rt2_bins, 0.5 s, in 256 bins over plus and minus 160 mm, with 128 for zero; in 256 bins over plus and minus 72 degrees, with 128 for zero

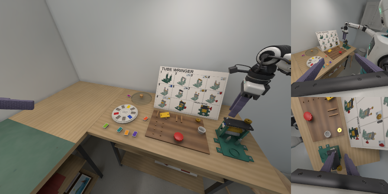R 545 -380 154, 0 0 -100, 84 -54 0, 40. L 261 299 341, 44 -82 -38, -80 -54 25, 128. Base. Camera 157 9 489, 81 9 -58, 11 -99 0

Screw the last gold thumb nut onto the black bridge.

0 153 181 103 128 129 163 175 128 128 128 128 128 128 0 128 128 128
